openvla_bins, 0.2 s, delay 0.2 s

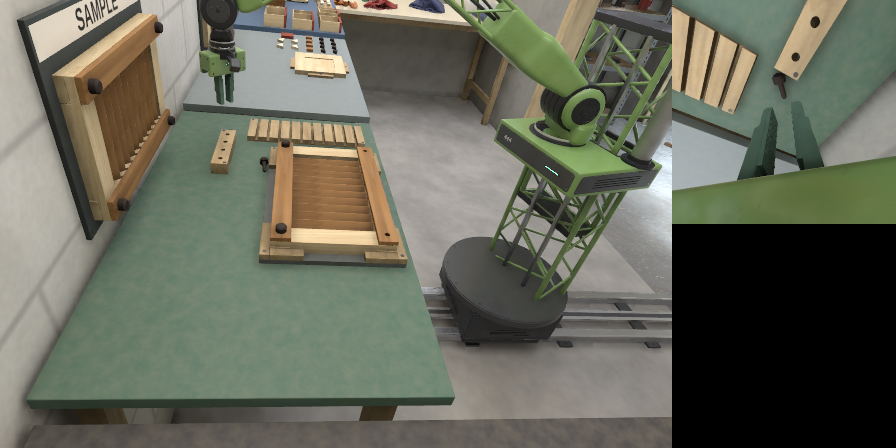R -304 -330 1162, -11 79 60, -66 39 -64, 19. Base. Camera 564, 11 -79 -60

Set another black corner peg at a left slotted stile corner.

128 128 128 128 128 128 47 128 128 129
